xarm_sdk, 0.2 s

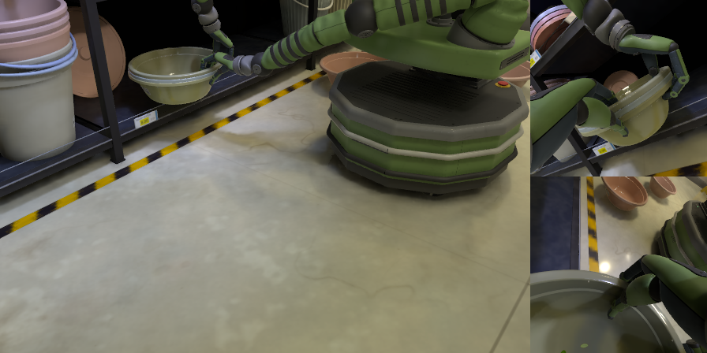R 331 -699 238, 27 -13 -95, -85 43 -30, 8, tips 14 23 148, 23 46 144, 6 46 143. L 426 -609 243, 16 -63 -76, -18 73 -66, 17, tips 15 -33 149, 23 -64 145, 6 -65 145. Camera 1478 771 892, -59 -62 -52, -72 69 -1
right.set_servo_cartesian([331.0, -699.5, 238.2, -162.7, 0.2, -116.4])
right.set_gripper_position(57)
right.move_thumb(14.2, 23.0, 148.4)
right.move_index(23.5, 45.8, 143.6)
right.move_middle(5.7, 45.9, 143.4)
left.set_servo_cartesian([425.7, -608.6, 243.3, -139.1, 0.1, -165.8])
left.set_gripper_position(122)
left.move_thumb(14.9, -32.7, 148.5)
left.move_index(23.5, -64.0, 144.6)
left.move_middle(6.0, -65.4, 144.8)

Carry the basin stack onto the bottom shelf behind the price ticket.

right.set_servo_cartesian([330.0, -699.1, 238.1, -162.2, 0.0, -116.3])
right.set_gripper_position(0)
right.move_thumb(16.3, 54.6, 144.5)
right.move_index(16.5, 21.9, 130.6)
right.move_middle(5.5, 36.0, 138.4)
left.set_servo_cartesian([425.0, -608.3, 240.4, -140.0, 0.2, -165.9])
left.set_gripper_position(25)
left.move_thumb(16.8, -56.0, 143.9)
left.move_index(20.7, -42.4, 135.6)
left.move_middle(5.8, -52.9, 139.2)
